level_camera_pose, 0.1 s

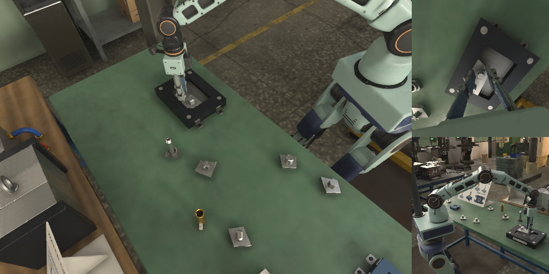R -129 673 680, 0 100 0, 12 0 99, 32. Base. Camera 736, -5 82 57, 100 6 0
R468668420500600500512500599032 B500500500

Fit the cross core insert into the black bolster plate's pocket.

R468663420
